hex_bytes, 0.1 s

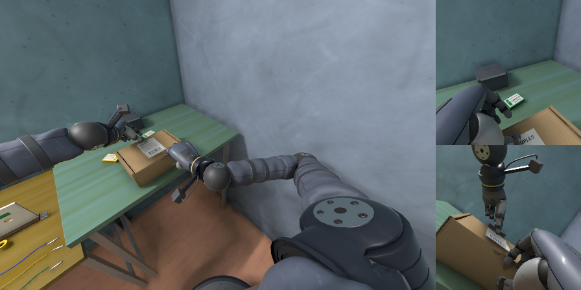R -165 382 367, -49 74 46, -54 -68 50, 10, tips 15 29 124, 16 64 125, 6 43 74, -10 40 66, -21 39 59. L -307 351 466, 35 82 45, 62 16 -77, 14, tips 15 -27 124, 16 -68 125, 6 -44 75, -10 -40 66, -21 -39 59. Base. Camera 445, 0 65 76, 100 0 0

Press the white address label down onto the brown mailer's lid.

8057FA80E800800800E5F80080080080080080080080080080080080080080080080D840801800800800D0F800800800800800800800800800800800800800800800800800800
